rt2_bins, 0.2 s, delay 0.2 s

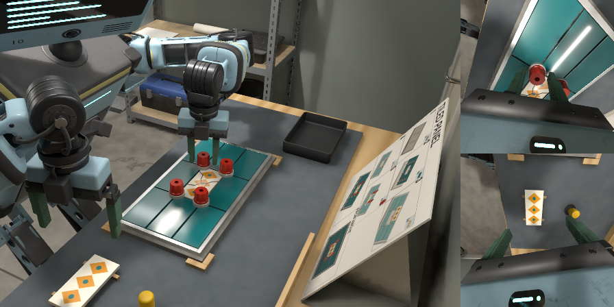R 441 -325 167, 1 0 -100, 96 27 1, 110. L 448 73 59, 0 0 -100, 93 37 0, 43. Base. Camera 873 -708 666, -34 76 -55, 90 44 4

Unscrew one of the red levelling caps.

0 128 128 128 128 128 128 0 128 129 128 128 128 128 254 128 128 128
